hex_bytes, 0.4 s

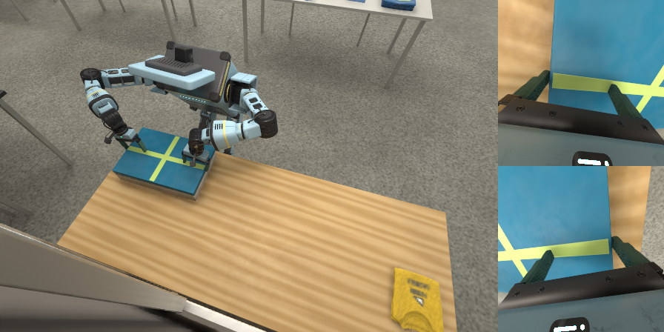R -620 1036 781, 18 97 -15, -94 21 27, 109. L -288 1040 677, -21 98 -1, -93 -20 30, 110. Base. Camera 1136, -2 84 54, 100 2 0

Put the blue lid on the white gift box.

7F781986780080080005F7F97EB86880080080000A800800800
